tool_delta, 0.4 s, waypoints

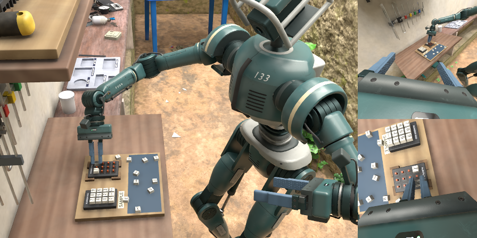R -259 843 891, 5 85 -53, -99 0 -10, 14. L 201 542 498, -84 30 46, 55 44 71, 110. Base. Camera 900, 2 60 80, 100 -3 0

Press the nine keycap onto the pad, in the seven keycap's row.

R491501512500500500495 L500500500 B500500500
